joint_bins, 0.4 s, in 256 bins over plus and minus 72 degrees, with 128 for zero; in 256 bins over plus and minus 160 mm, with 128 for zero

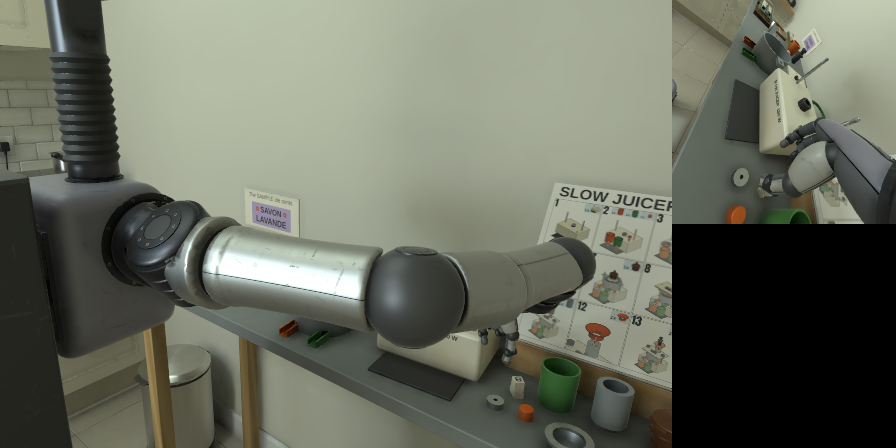R joints 129 85 43 79 -50 -69 -73, 446 -417 941, 0 1 -100, 56 83 0, 28, tips 13 11 104, 13 68 105, 5 36 63, -8 34 56. Torso joints 767. Base. Camera -235 -624 1331, 76 59 -28, 62 -79 2

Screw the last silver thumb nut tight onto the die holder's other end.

121 129 122 129 130 145 131 91 128 128 128 128 128 128 128 128 128 128 128 128 128 128 128 128
